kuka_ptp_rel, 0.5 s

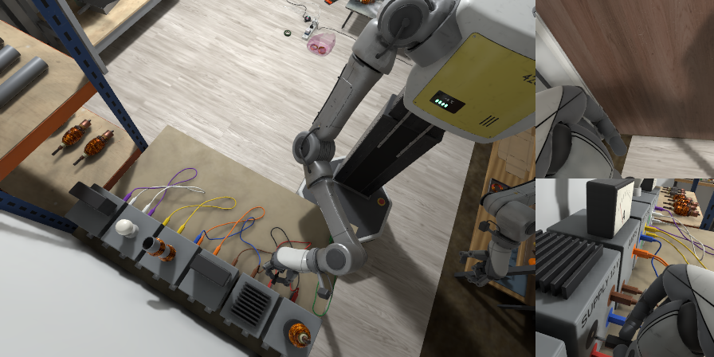R joints 28 12 -41 83 -17 -105 138, 659 -197 875, 45 -1 -89, -2 -100 0, 0, tips 18 40 122, 19 61 123, 7 48 68, -11 46 60. L joints -28 46 -33 133 -19 -67 91, 328 331 848, 12 -17 -98, -82 -57 0, 13, tips 16 -30 122, 18 -71 124, 7 -47 80, -11 -43 71. Torso joints 840. Base. Camera 739 -255 1720, -38 -13 -92, -48 87 8

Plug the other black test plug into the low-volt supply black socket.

R: PTP_REL {A1 0.83, A2 -0.25, A3 0.57, A4 -1.28, A5 0.69, A6 0.65, A7 -0.26}
L: PTP_REL {A1 0.04, A2 0.01, A3 0.01, A4 -0.03, A5 0.05, A6 0.00, A7 -0.01}
L: GRIP(13.4)
